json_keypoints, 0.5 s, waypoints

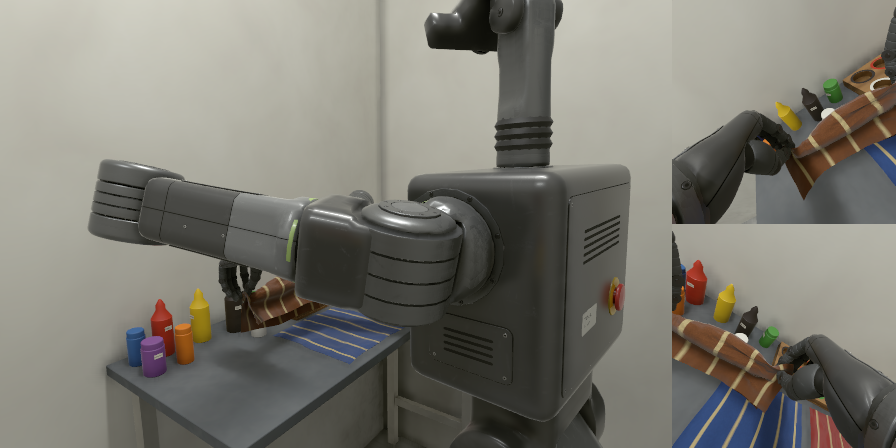R 584 -130 162, 16 9 -98, 98 11 17, 0, tips 18 50 120, 24 60 126, 4 56 124, -13 53 122, -28 55 109. L 560 72 161, 18 -5 -98, -98 -12 -17, 0, tips 17 -50 120, 26 -56 126, 4 -57 126, -13 -50 122, -27 -52 109. Base. Camera -213 526 448, 72 -68 -16, -69 -72 -3
{"right": {"points": [564.3, -140.8, 280.1, 573.8, -131.4, 160.4, 593.4, -129.1, 163.8], "thumb": [17.9, 49.8, 119.7], "index": [24.0, 59.6, 125.7], "middle": [4.0, 56.2, 124.0], "ring": [-12.7, 52.8, 122.0], "little": [-27.7, 55.2, 109.4]}, "left": {"points": [538.6, 77.9, 279.3, 549.9, 70.4, 159.7, 569.5, 72.8, 163.1], "thumb": [16.7, -50.3, 120.2], "index": [25.8, -55.7, 125.9], "middle": [4.5, -57.4, 126.0], "ring": [-12.6, -49.6, 121.7], "little": [-27.4, -51.6, 109.2]}, "base": [0.0, 0.0, 0.000]}

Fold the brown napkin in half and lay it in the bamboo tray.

{"right": {"points": [564.0, -141.0, 280.4, 573.6, -131.5, 160.7, 593.2, -129.3, 164.1], "thumb": [18.9, 68.3, 109.3], "index": [20.3, 40.4, 117.7], "middle": [4.8, 50.5, 120.8], "ring": [-12.8, 53.2, 122.0], "little": [-27.6, 55.1, 109.4]}, "left": {"points": [538.3, 77.9, 279.7, 549.7, 70.7, 160.1, 569.3, 73.1, 163.4], "thumb": [19.2, -71.0, 107.8], "index": [20.1, -37.4, 117.3], "middle": [5.1, -46.1, 120.3], "ring": [-12.6, -49.9, 121.8], "little": [-27.3, -51.5, 109.3]}, "base": [59.6, -132.5, -0.040]}
